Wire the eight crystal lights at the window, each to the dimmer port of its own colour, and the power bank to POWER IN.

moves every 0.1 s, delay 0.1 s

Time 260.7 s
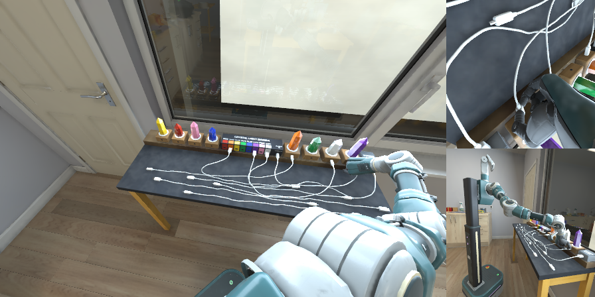C549 R656660364546565561414549512001t518536606i519558609m507545563r490542556l478542551e605597272 E465548

R499498502
R498499501
hold
R498499500
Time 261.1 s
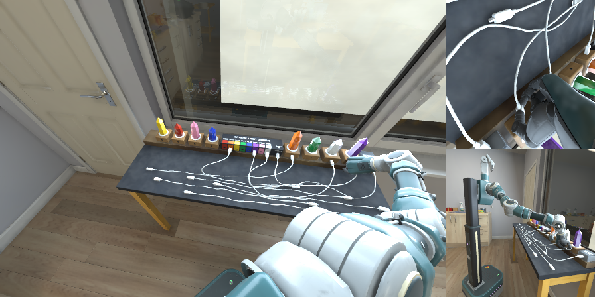C549 R657660364545565561414549512001t518536606i519558609m507545563r490542556l478542551e605596273 E465548

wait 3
R498499501t502523484i505475479
R498499502t503525482i506474477
R498499503499499500500
R498498505499498500500
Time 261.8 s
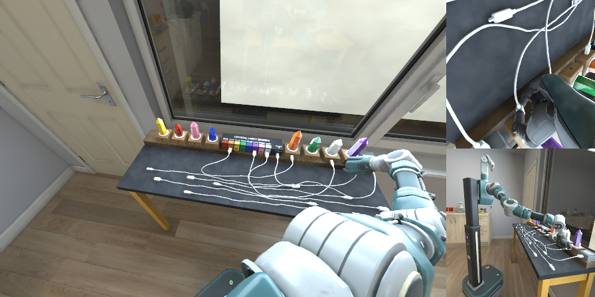C549 R657660365545566560414549511001t518536606i519558608m507545563r490542556l478542551e605596274 E465548

R498498506499498500500
R498498506499498500500
R497497507
R497497507500499500500
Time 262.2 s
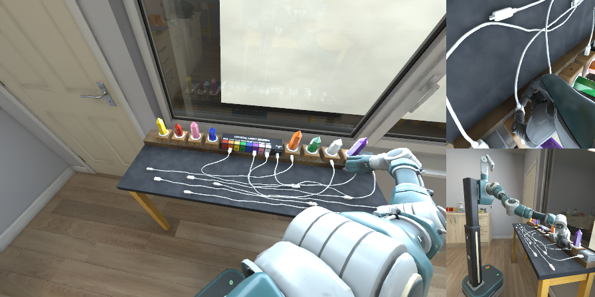C549 R656660366543567560413549509001t519536606i519558608m507545563r490542556l478542551e605595278 E465548

R498497507500499500500
hold
hold
hold
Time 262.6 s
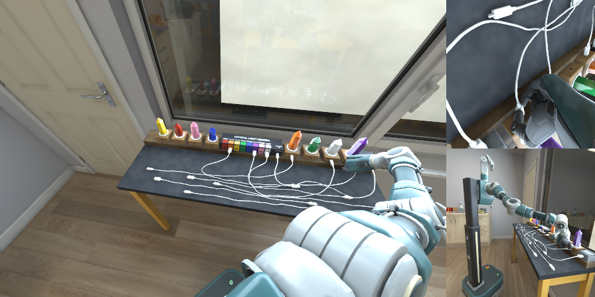C549 R656660366543567560413549508001t519535606i519558608m507545563r490542556l478542551e604595279 E465548

hold
R497497505
R498497506
R498497507500499499500
R498496508
R498496508
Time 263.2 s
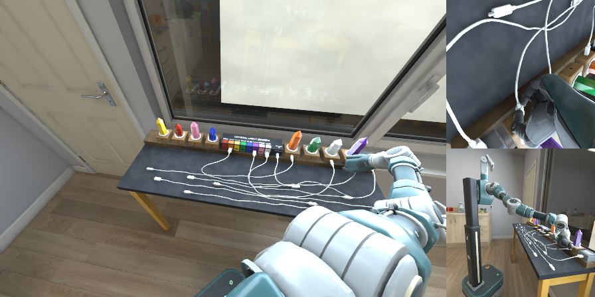C549 R657660367543567560413549507001t520536606i519558608m507545563r490542556l478542551e604594280 E465548

R498496509
hold
hold
hold
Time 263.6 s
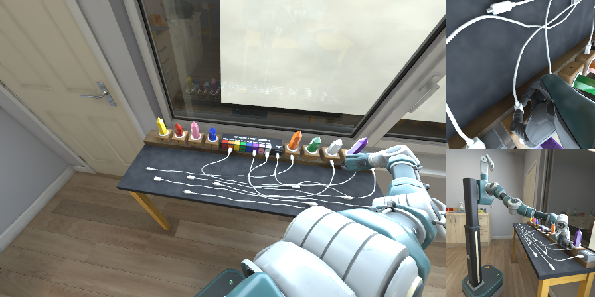C549 R657660368543567560413549507001t520535607i519558608m507545563r490542556l478542551e604594282 E465548

hold
hold
R497496501t499514492i503485491
R497496500t500499500i500499500
R497497499i500501500
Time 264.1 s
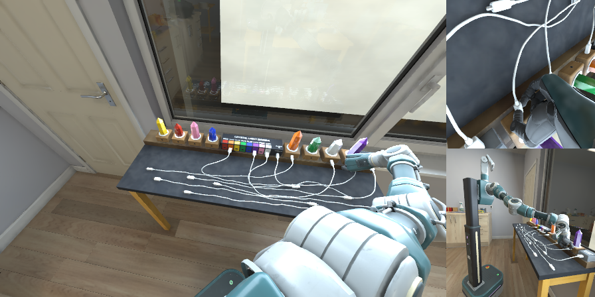C549 R656660368543567561413549507001t520535607i519557608m507545563r490542556l478542551e604594280 E465548

R497497498t500498500i500502500
Rt500498500i500502500
R498498497t500497500i500503500
R498492496t499495500i499505499m500499504r500500503l500499501
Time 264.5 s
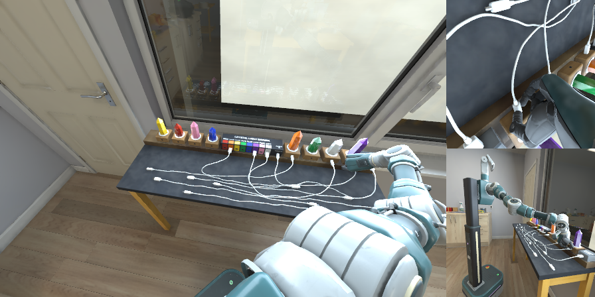C549 R656659368543567561413549507005t520533607i518560608m507545563r490542556l478542551e604594279 E465548

R497484494t498496500i499505500m500498507r500499504l501498505e507493492
R496477490m500498507r500497504l500499504
R496474486t498500499m499500506r500498505l500499503
R496475485m499501504r500499505l500500502
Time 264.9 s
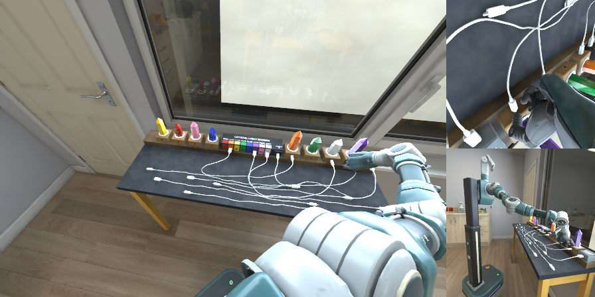C549 R656653365543567561413549507010t519529607i517565608m507542570r490540560l478540555e608592271 E465548

R497479488t499500500m500501503
R497488493r500500502l501500502
R498495498500500501500r500500502
Rl500500502
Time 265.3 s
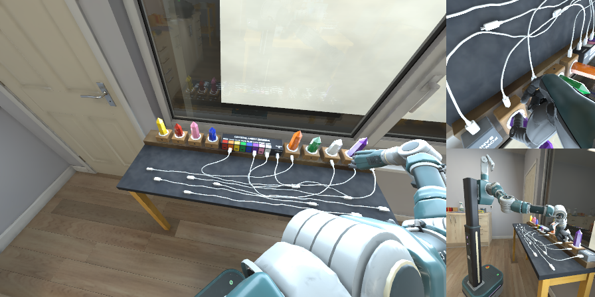C549 R655646361543567561413549507011t518529607i517565608m507543574r490540565l479540558e609590267 E465548

hold
Rl500500501
Rt500499501i500501502
Rt500493509i498509511
Rt501479517i497524517
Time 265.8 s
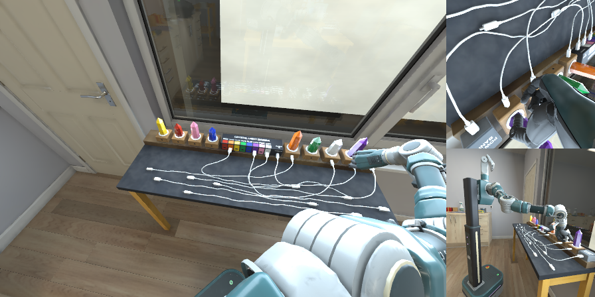C549 R655646361542567561413549507012t518528607i517566610m507543574r490540566l478540559e609590267 E465548

Rt500468515i498532512
Rt498468507i500525504
Rt498481500i501516499
Rt498491498
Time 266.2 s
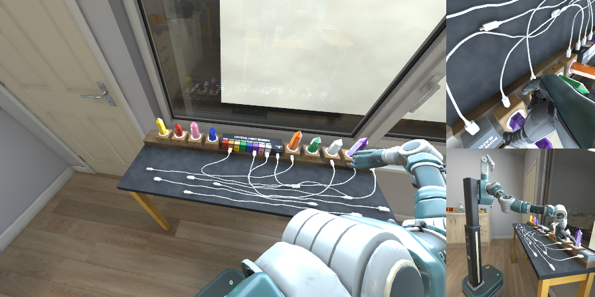C549 R655646361542567561413549507065t517493624i515601625m507544574r490540566l478540559e609590267 E465548

hold
hold
hold
R492500493500501500500t500508502i500491502
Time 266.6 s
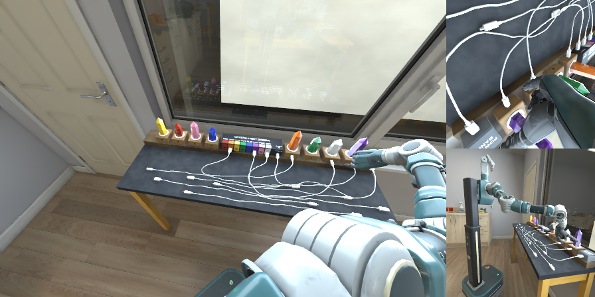C549 R655646361542567561413549507071t515488623i515605624m507544574r490540566l478540559e609590267 E465548

R484500487501503501500t500514502i500485502
R476500486502509502500t500516501i500484501
R470499490504515504500t500512500i500488500
R464499494505518506500t500509500i500489500e488523474
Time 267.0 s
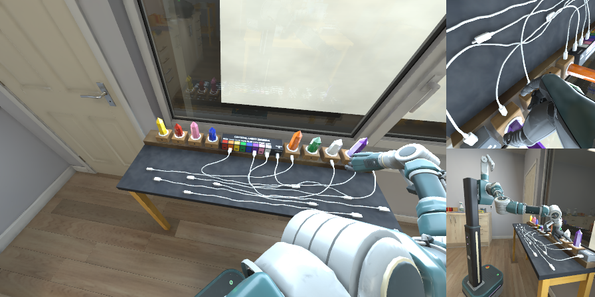C549 R648646357547567557413546518046t515505625i515588625m507544574r490540566l478540559e608594256 E465548

R461499495505519506500t500511500i500488500e486524477
R460499496504519506500t500512500i500488500
R460499496504519506500t500510500i500488500
R460500496504519507500t500509500i500489500
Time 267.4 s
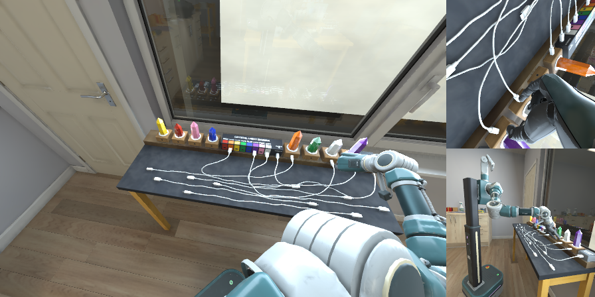C549 R634646354556569546418538543026t515517625i515573626m507544574r490540566l478540559e604602246 E465548

R460500496505519507500t500509500i500494500
R460500495504519506500t500503499i500494499
R460500495504519506500t501520494i503478493m500500498r500501498l501500499
R460499496504519506500t500503500i500499500m500500501r500501500l501499501
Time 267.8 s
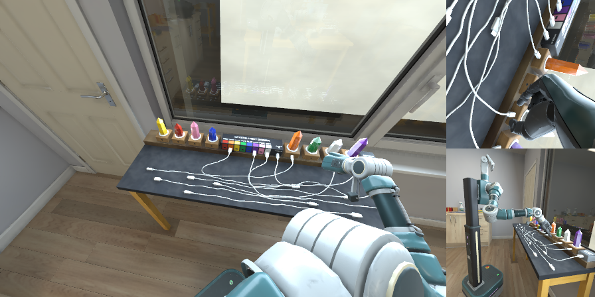C549 R619647351561571534430529565009t516528623i516560624m507544573r490540566l479540559e596610240 E465548

R461499496504518507500t501511498i501492498m499500500r500500499l501500500e478523498
R461499495504518506500t499494502i498512503m500500501r500500501l500500501e477523500
R462499495504519506500e472525502
R461499495504520506500
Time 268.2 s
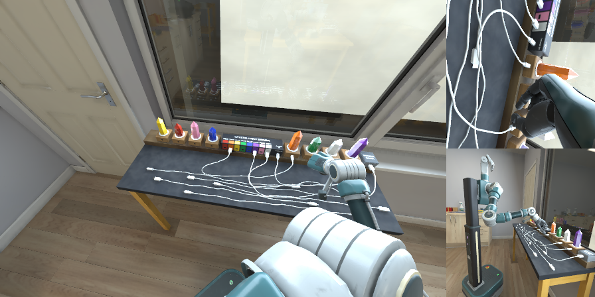C549 R604647349563575522447520583008t515530624i516563625m506544574r490540566l479539559e586620240 E465548

R462499496504519506500
R462502496504519506500
R464504496504519506500
R468510496503519506500e472516506
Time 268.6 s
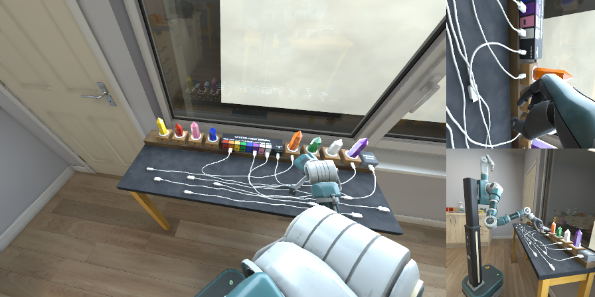C549 R588648346560580508474510596012t515528624i515566625m507544574r490541566l479539560e570631242 E465548

R474516496503518506500e487507503
R484521497503518505500e498501501
R492523499504519506500e501500502
R498522500504519506500e500501505
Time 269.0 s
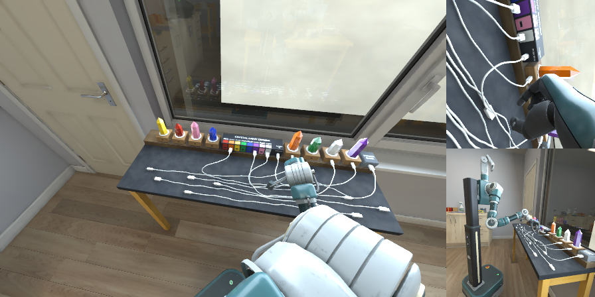C549 R582657345554584496499505600012t515528624i515566625m507544574r490541566l479539560e567633243 E465548

R499520500504518506500e498502506
R499517500503514504500e498501505
R499514500502509503500e500500504
R500508500e501500502
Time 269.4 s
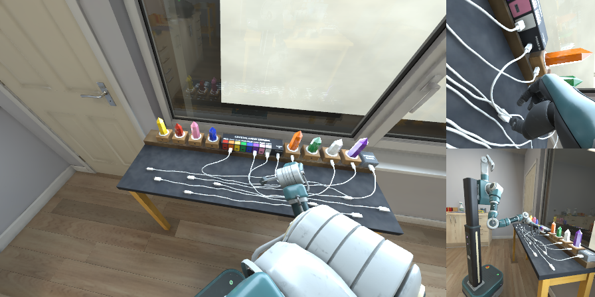C549 R582663345548587490517502599012t515528624i515566625m507544574r490541566l479539560e566633244 E465548

Re501500501
R499500499500500500500
hold
hold
hold
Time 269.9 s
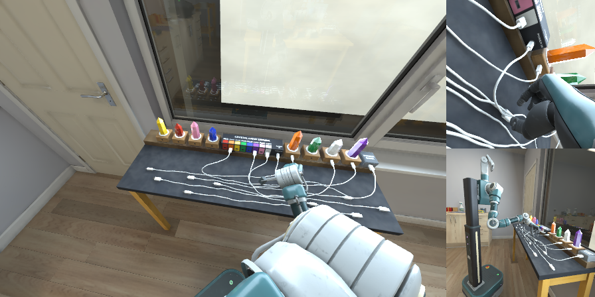C549 R582664345548587490517502599012t515528624i515566625m507544574r490541566l479539560e566634244 E465548

hold
R501499500
hold
hold
R499500499
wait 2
R500500498
R500500496499500500500
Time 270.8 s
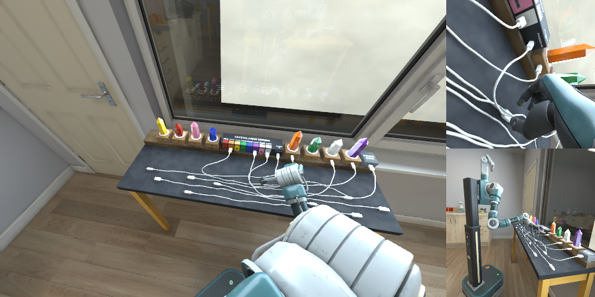C549 R582664345548587490517502599012t515528624i515566625m507544574r490541566l479539560e566633244 E465548

R501500494498499500500
R501500494498499500500
R501500494498499500500
R501500494497499500500
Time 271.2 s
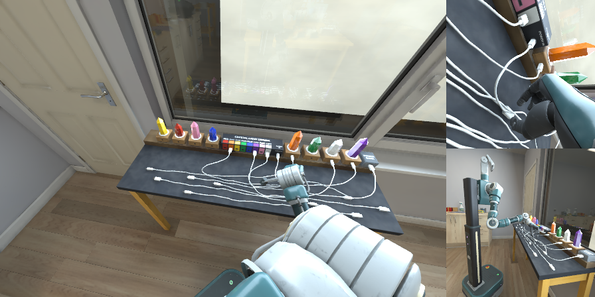C549 R583664343548587489516504599012t515528624i515566625m507544574r490541566l479539560e567633243 E465548

R501500494497499500500
R501499494498499501500
R501500494498499501500
R501500494498499500500
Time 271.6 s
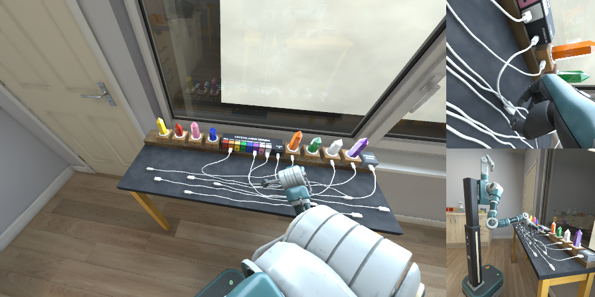C549 R583664340547587486514508599012t515528624i515566625m507544574r490541566l479539560e569632242 E465548

R501500495498499500500
R501500495498499500500
R501500494497499500500
R501500494497499500500
